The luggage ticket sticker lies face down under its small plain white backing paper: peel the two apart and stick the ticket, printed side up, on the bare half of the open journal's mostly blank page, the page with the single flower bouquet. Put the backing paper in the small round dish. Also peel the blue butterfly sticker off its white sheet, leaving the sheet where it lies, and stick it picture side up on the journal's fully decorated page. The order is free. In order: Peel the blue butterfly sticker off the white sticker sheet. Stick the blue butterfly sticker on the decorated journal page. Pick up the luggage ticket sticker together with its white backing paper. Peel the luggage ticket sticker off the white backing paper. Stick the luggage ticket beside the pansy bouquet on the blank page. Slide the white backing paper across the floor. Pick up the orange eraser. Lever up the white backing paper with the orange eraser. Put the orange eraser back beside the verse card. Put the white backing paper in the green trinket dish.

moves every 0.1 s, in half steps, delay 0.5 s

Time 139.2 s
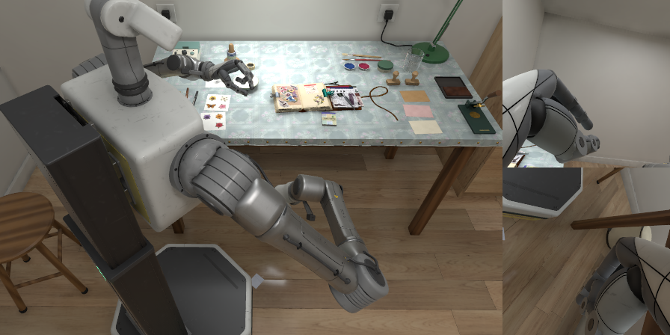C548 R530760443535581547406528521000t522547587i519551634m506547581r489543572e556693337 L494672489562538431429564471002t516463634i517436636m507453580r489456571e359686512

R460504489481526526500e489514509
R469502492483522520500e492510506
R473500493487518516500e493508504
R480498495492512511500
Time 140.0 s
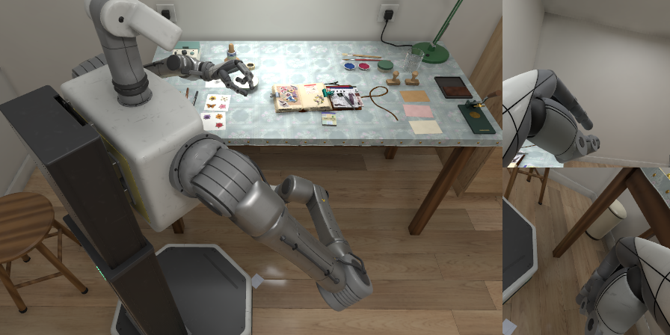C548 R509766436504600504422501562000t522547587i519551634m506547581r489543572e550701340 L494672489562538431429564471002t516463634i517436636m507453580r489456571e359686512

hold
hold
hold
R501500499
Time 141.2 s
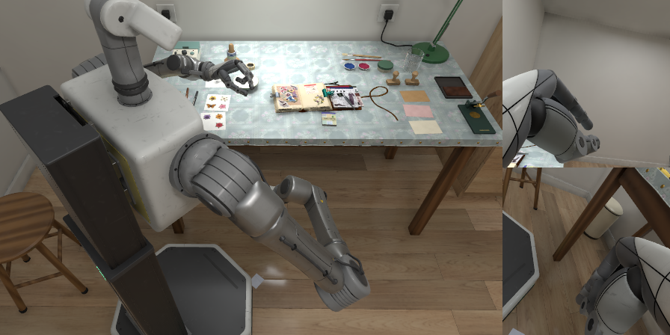C548 R506766435500600500425500566000t522547587i519551634m506547581r489543572e549702340 L494672489562538431429564471002t516463634i517436636m507453580r489456571e359686512

L495530451460496501500
L497530452460496501500
L497526458462496499500
L498516473476496499500
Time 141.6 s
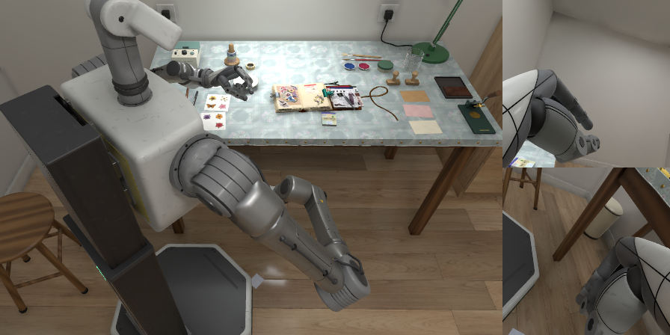C548 R506766435500600500425500566000t522547587i519551634m506547581r489543572e549702340 L493675484562528427429560463002t516463634i517436636m507453580r489456571e358691507

L498506487492498500500
hold
hold
hold
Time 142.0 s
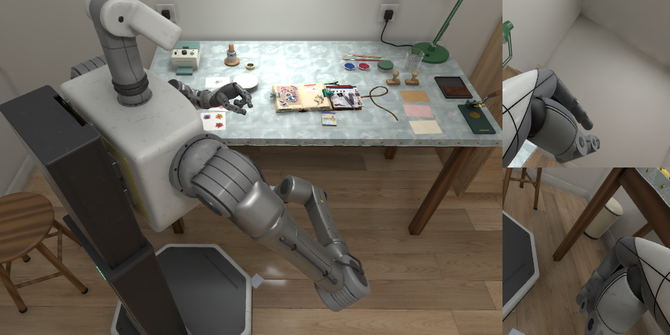C548 R506766435500600500425500566000t522547587i519551634m506547581r489543572e549702340 L492681474564506424431547445002t516463634i517436636m507453580r489456571e356702494

L499498499
L498504490492500500500
L498514473477496500500
L497520460465494502500
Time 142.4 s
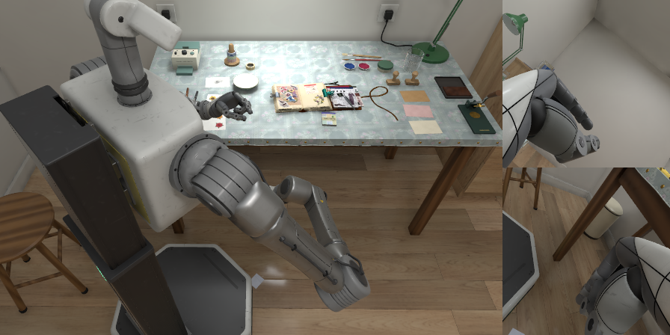C548 R506766435500600500425500566000t522547587i519551634m506547581r489543572e549702340 L492683470566497425432541439002t516463634i517436636m507453580r489456571e356706487

L498520456460492501500
L499522458459492502500
L499522458460492503500
L499518458460492503500
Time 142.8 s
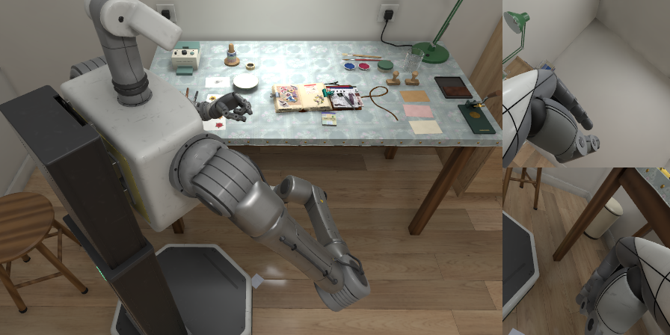C548 R506766435500600500425500566000t522547587i519551634m506547581r489543572e549702340 L492684469566494425432538438002t516463634i517436636m507453580r489456571e356706486

L498516459460492503500
L498514462463494503500
L498512467472494503500
L500508477480496503500
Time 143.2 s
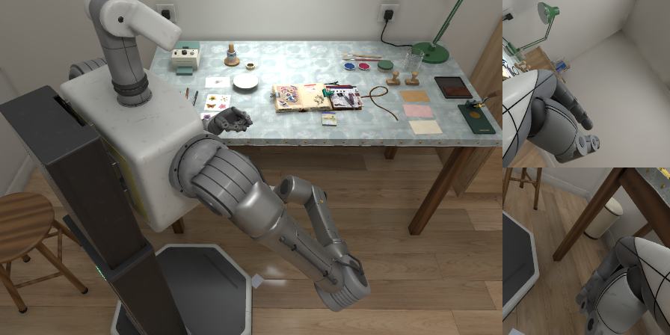C548 R506766435500600500425500566000t522547587i519551634m506547581r489543572e549702340 L492687461570475433435518426002t516463634i517436636m507453580r489456571e354712473

hold
hold
hold
hold
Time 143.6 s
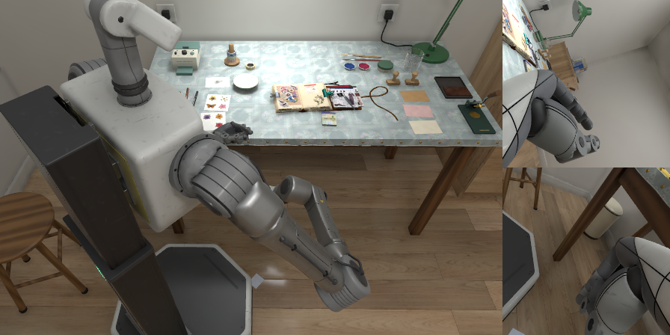C548 R506766435500600500425500566000t522547587i519551634m506547581r489543572e549702340 L492690454574460446439496421002t516463634i517436636m507453580r489456571e354715461

L499500499
R499504499e503506503 L499504499e501508490
R500512500e503512503 L499512499e501516493
R500518500e501520501 L499518499e500522500
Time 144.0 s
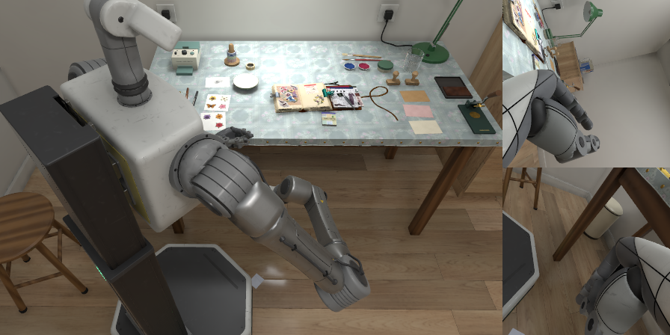C548 R506766435500600500425500566000t522547587i519551634m506547581r489543572e549702341 L493691452575457449441490420002t516463634i517436636m507453580r489456571e353715458

R500524500e501528501 L497524500e500526503
R499532499e500534500 L497532500e500534503
R499538499e501540501 L499540499e500540503
R499544499e499544501 L499544499e501544496
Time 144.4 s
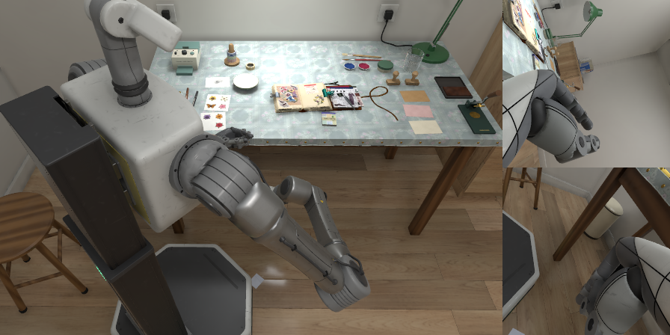C548 R506767435500600500425500566000t522547587i519551634m506547581r489543572e549702341 L493691452575458449441490420002t516463634i517436636m507453580r489456571e353716457

R499550499e497548503 L499550499e501546484
R497552500e496548501 L499552499e500548477
R499548499e497546503 L499548499e501546484
R500542500e499544501 L497542500e500544497
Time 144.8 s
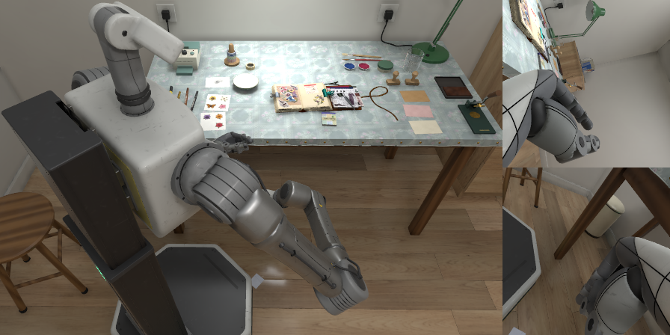C548 R507773435500600500425500566000t522547587i519551634m506547581r489543572e549707341 L493698452575458449440490420002t516463634i517436636m507453580r489456571e353722457

R500540500e501542501 L499540501e500542506
R499540499e501542501 L500542500e500542503
R499542499e500542500 L499542499e500542497
R499540499e499544501 L499540499e499542501
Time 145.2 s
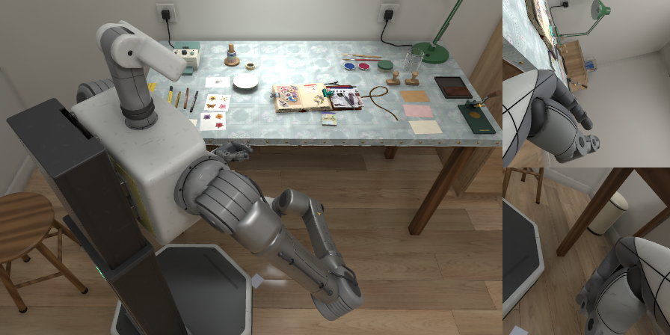C548 R506784435500600500425500566000t522547587i519551634m506547581r489543572e549717341 L493708452575457449440490420002t516463634i517436636m507453580r489456571e353731454

R500542500e499544501 L499540499e500542500
R500540500e500542503 L499540499e500542500
R499540499e501542501 L499540499e500542503
R499538499e501542501 L499538499e500542508
